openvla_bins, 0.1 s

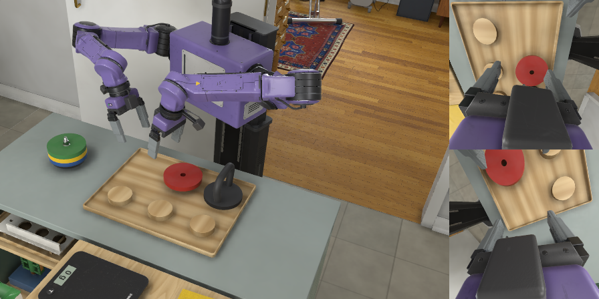R -276 -56 1535, 24 88 41, -57 46 -67, 94. L -175 -13 1478, -23 71 66, 57 -46 68, 94. Base. Camera 1040, 6 -80 -60

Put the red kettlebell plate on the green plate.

145 133 126 129 127 127 254 145 132 126 125 129 124 255 128 128 128
